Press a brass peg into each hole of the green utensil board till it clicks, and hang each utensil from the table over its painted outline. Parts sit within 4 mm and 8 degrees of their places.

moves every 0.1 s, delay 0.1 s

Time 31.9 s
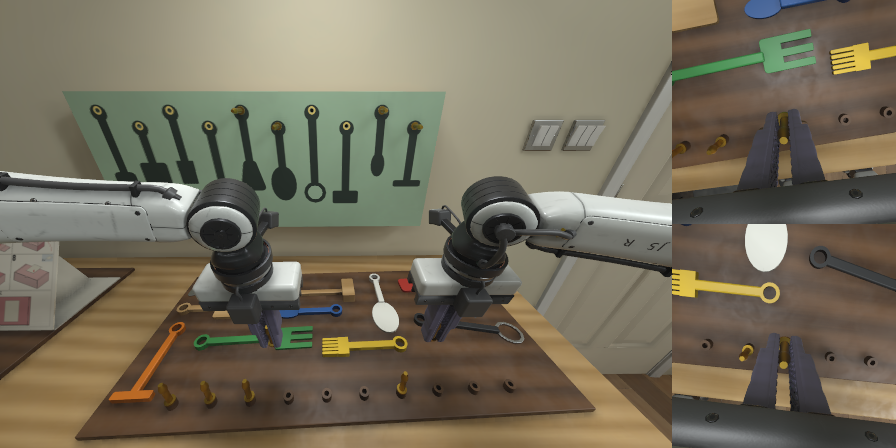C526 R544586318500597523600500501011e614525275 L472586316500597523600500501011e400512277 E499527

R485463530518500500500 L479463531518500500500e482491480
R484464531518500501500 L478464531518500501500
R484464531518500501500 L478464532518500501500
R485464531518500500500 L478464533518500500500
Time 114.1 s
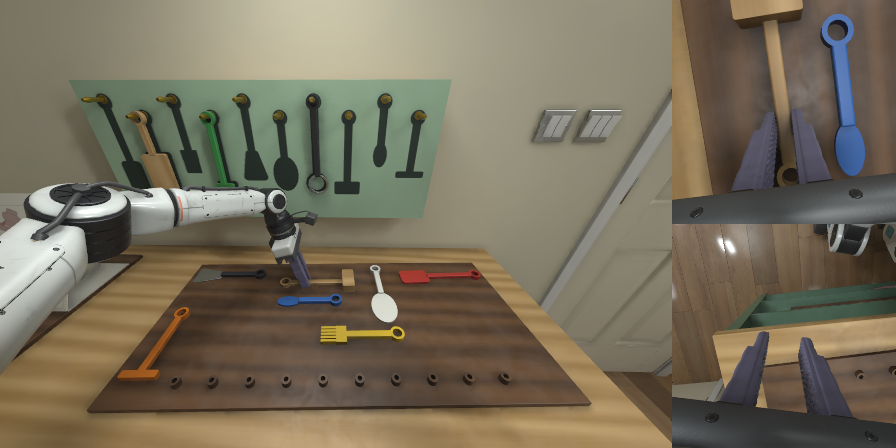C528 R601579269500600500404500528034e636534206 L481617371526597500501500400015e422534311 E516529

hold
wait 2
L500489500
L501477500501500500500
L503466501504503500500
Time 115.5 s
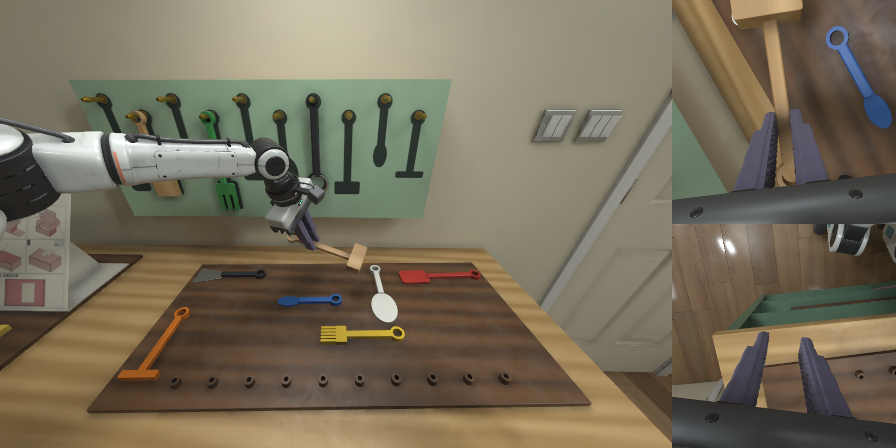C528 R601579269500600500404500527034e636534206 L488582372522590538460543419015e413514303 E516529

L515461502523517514500
L514461503522515515500
L514461503522515516500e513477491
L515460503522514518500
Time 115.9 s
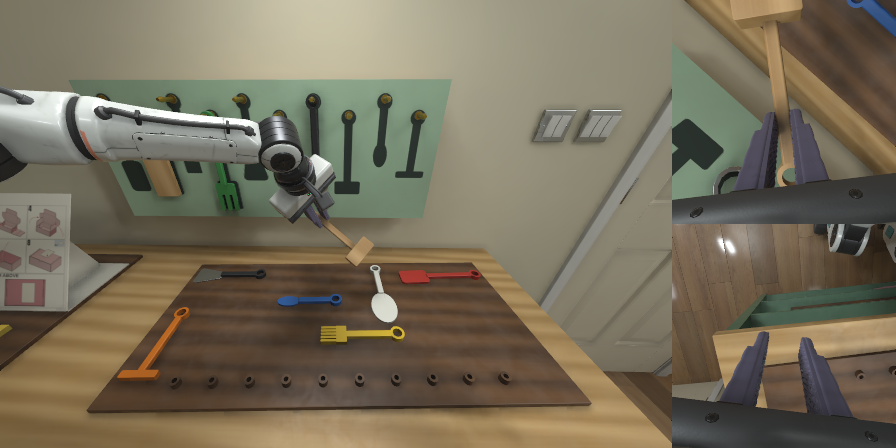C528 R601579269500600500404500527034e635534206 L494564374517576562432555452015e416504299 E516529

L515460503521512520500
L515460503520510521500
L515460504520509521500
L515460506520508523500e527480490
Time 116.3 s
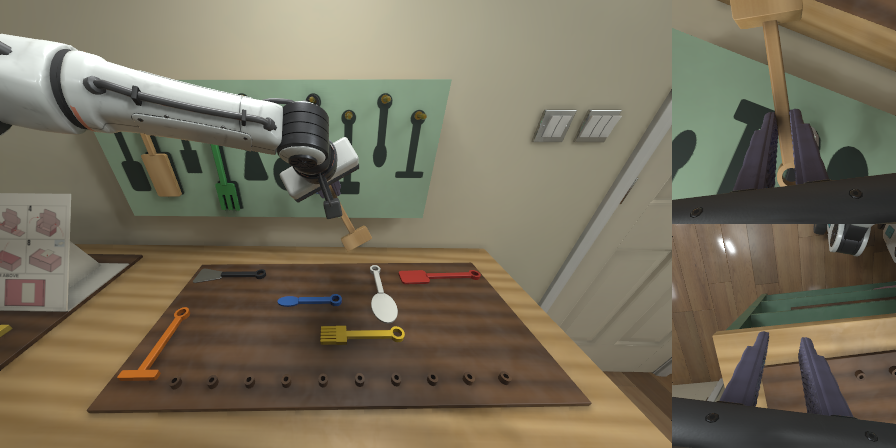C528 R601579269500600500404500527034e635534206 L501547375511557582410541483015e424494295 E516529

L515460508520507523500e530482489
L515461513517505521500e527490494
L513466517513503517500e521501503
L509479516508501510500e512505507
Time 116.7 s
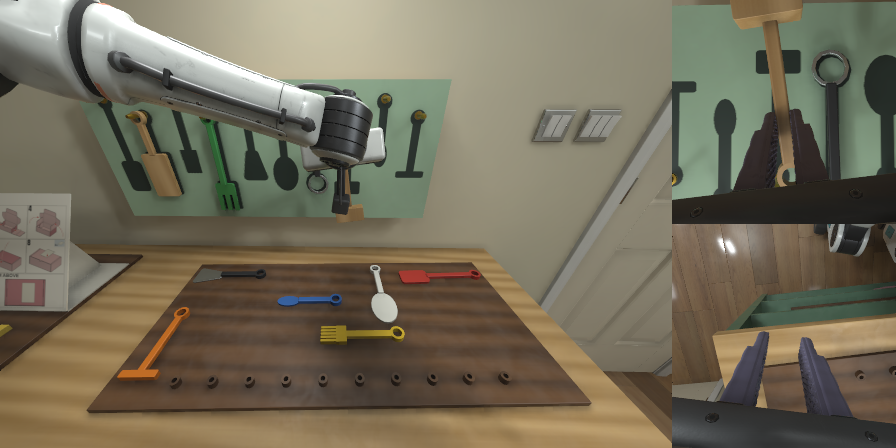C528 R601579269500600500404500527034e635534207 L508529379504533594400510501015e437487291 E516529

L504492513504501504500
L501497507
hold
hold
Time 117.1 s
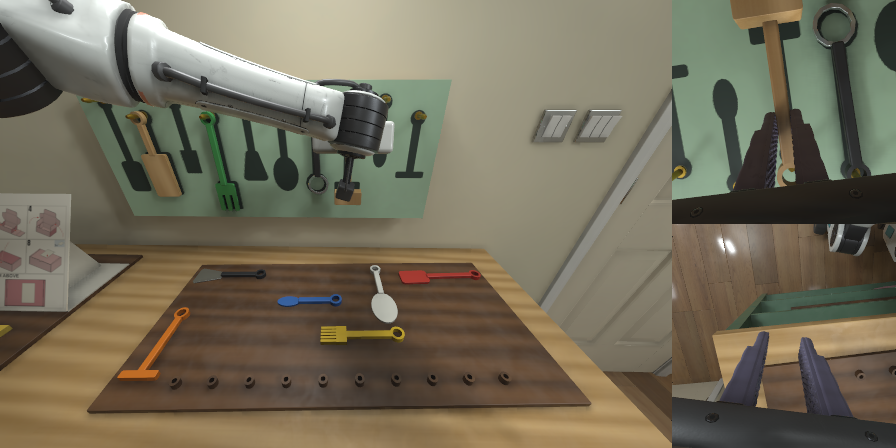C528 R601579269500600500404500527034e636534206 L510523384503526597400500503015e440489293 E516529

L500500500
hold
hold
L501500500
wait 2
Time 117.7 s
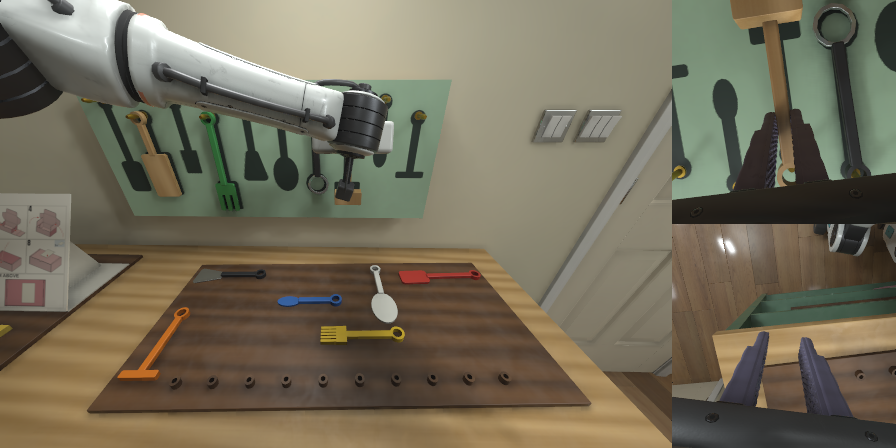C528 R601579269500600500404500527034e636535206 L511523384503526596400500503015e440489293 E516529

hold
L500500511501500500500
L501499522502500500500
L501500525e505513511
L500501522e502516513
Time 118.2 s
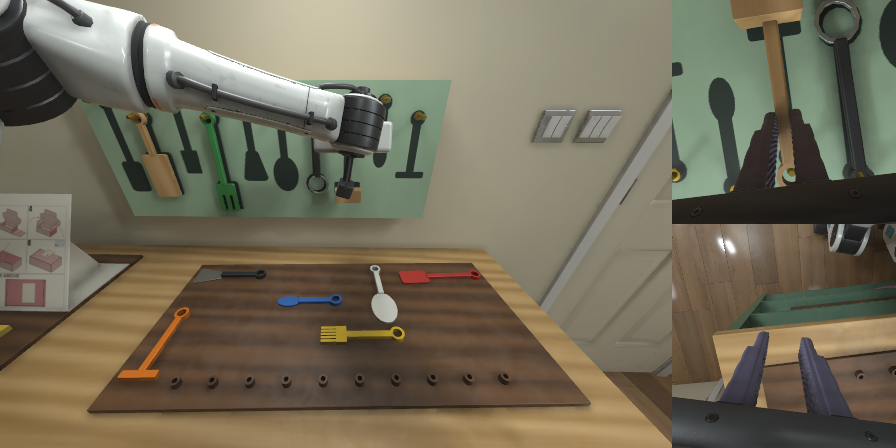C528 R601579269500600500404500527034e636535206 L511523391503525597400500503015e442492296 E516529

L500502517e501513510
L500503510
L501502504
hold
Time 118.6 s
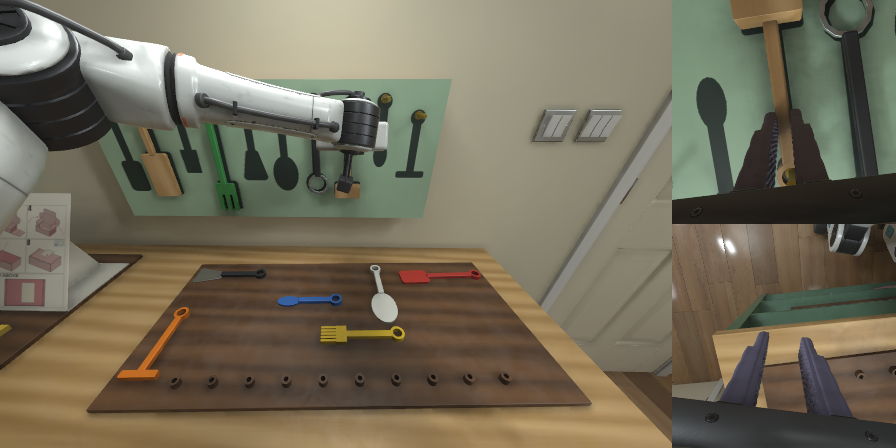C528 R601579269500600500404500527034e636534206 L511524397503524597400500503015e442496299 E516529

L500501500
hold
L500501500500500500519
hold
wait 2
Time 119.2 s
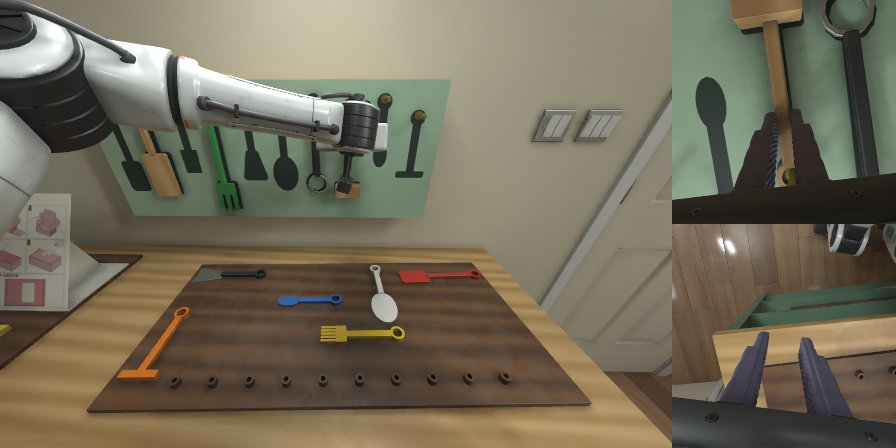C528 R601579269500600500404500527034e635534206 L511524397503524597400500503015e442496299 E516529

hold
hold
L500499498
L500499486
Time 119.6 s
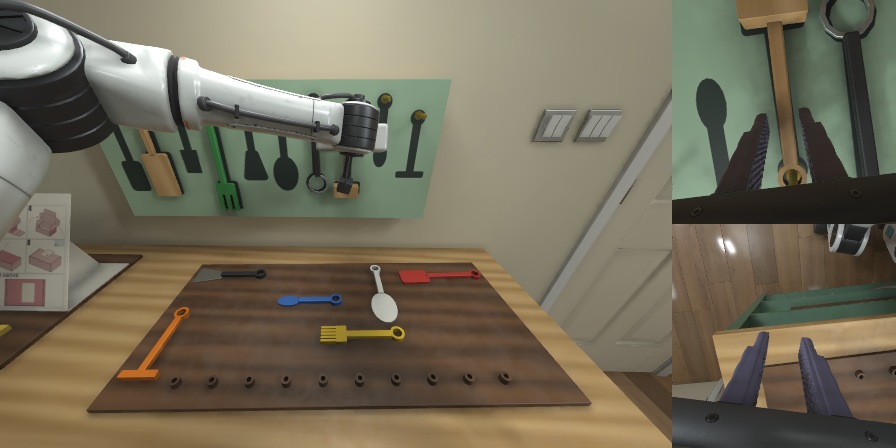C528 R601579269500600500404500527034e635534206 L511524397503524597400500503034e442496299 E516529

L500502474499500500500
L504515468495500500500
L509530469490499500500
L513541475486499500500
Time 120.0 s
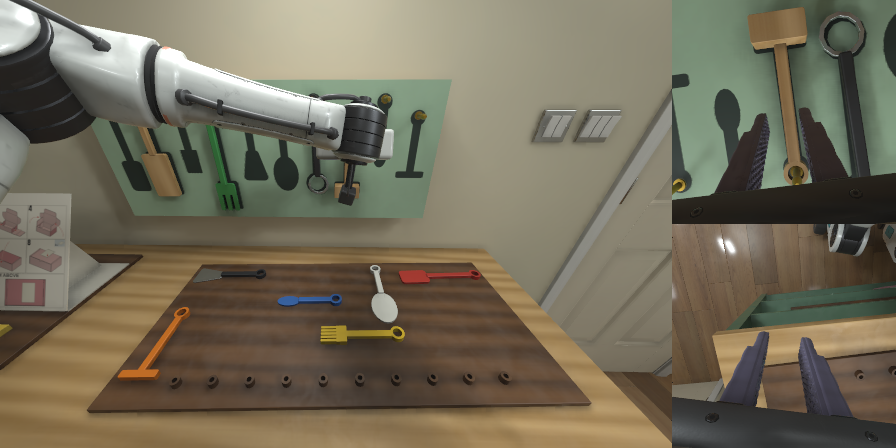C528 R601579269500600500404500527034e636534207 L512529386503529596400500503034e440494298 E516529

L515544481483499500500e513506505
L514544486481500500500e514508506
L514545487481500500500
L514545487481500500500
